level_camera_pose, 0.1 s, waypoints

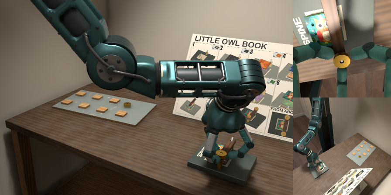R 191 431 642, 6 100 0, 32 -2 -95, 31, tips 0 -24 136, 20 12 136, -21 12 136. Base. Camera 1330, 1 39 92, 100 -2 0
R548608410506600500532498405031t500500500i500500500m500500500 B500500500

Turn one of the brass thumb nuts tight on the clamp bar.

R548608410506600501583496445031i501500500
